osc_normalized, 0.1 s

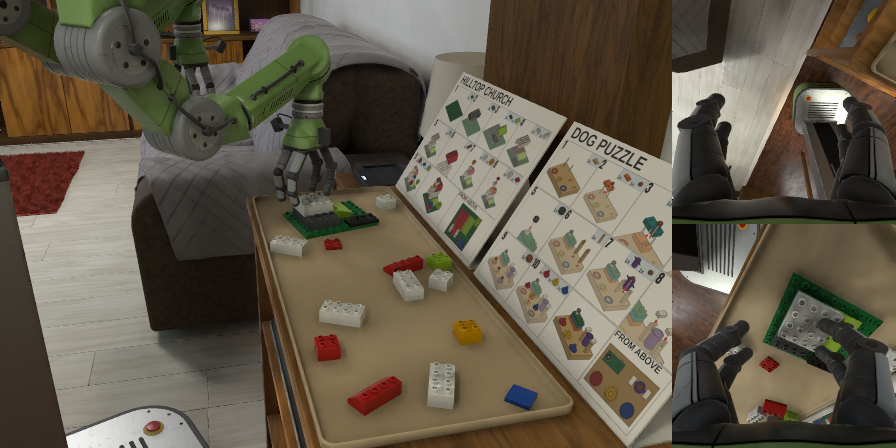R 454 -70 79, -7 -3 -100, 95 30 -8, 76, tips 18 -46 147, 18 46 147, -18 47 147, -18 -48 147. L 394 321 189, 0 0 -100, 0 -100 0, 126, tips 18 74 147, 18 -74 147, -18 -74 147, -18 74 147. Base. Camera -147 -1058 523, 52 75 -41, 83 -56 0

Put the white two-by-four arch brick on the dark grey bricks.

[-0.003, 0.000, 0.002, 0.000, 0.000, 0.000, -0.20, 0.000, 0.000, 0.000, 0.000, 0.000, 0.000, 0.000, 0.000, 0.000, 0.000, 0.000, 0.000, -0.003, 0.000, 0.001, 0.000, 0.000, 0.000, -1.00, 0.000, 0.000, 0.000, 0.000, 0.000, 0.000, 0.000, 0.000, 0.000, 0.000, 0.000, 0.000, 0.000, 0.000, 0.000]
